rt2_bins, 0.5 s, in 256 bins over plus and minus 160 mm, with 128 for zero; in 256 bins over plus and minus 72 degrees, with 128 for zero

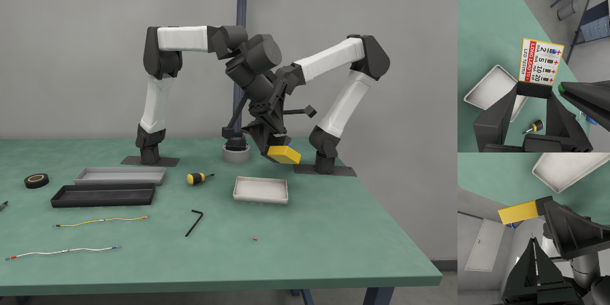R 261 127 208, -30 67 -68, -71 -63 -30, 4. L 255 111 141, 68 -20 -71, 38 -73 57, 55. Camera 951 73 450, -91 -10 -41, -11 99 0

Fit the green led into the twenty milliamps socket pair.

0 133 121 114 131 132 134 255 128 128 128 128 128 128 103
